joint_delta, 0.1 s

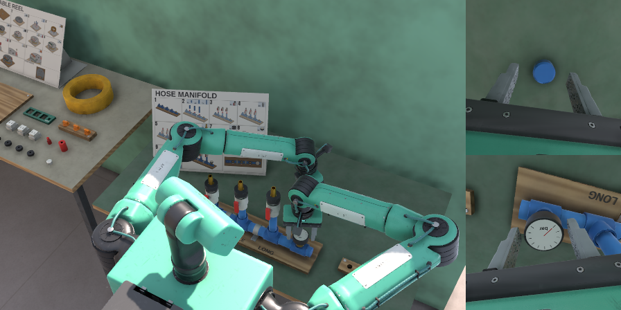R joints 100 34 -104 119 -87 79 60, 471 -97 100, 0 0 -100, -40 91 0, 62. L joints 91 10 -102 72 -92 68 -151, 697 -40 55, 18 -12 -98, -57 -82 -1, 65. Torso joints 546. Base. Camera -440 -440 1443, 59 37 -71, 49 -87 -5

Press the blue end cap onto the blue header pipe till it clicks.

R506500497503499498248500 L502500501501501501500500 T498 B500500500
